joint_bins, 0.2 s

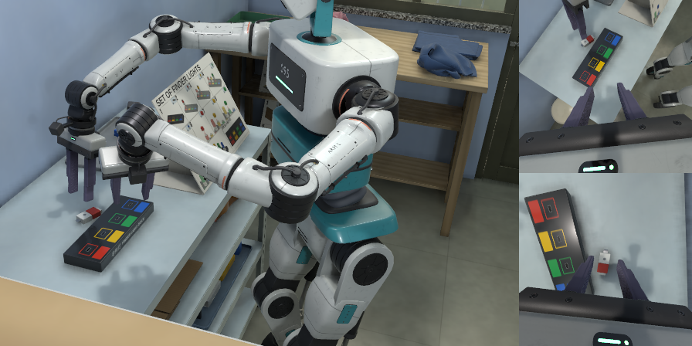R joints 91 27 -110 64 -81 65 4, 610 -194 87, 11 8 -99, 53 -85 -1, 50. L joints 80 36 -70 84 -79 81 136, 527 87 232, 0 -50 -87, -100 0 0, 50. Torso joints 383. Base. Camera 708 1246 962, -33 -80 -50, -93 35 4

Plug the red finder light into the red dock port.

121 126 127 123 126 122 126 100 128 128 128 128 128 128 128 100 128 128 128 128
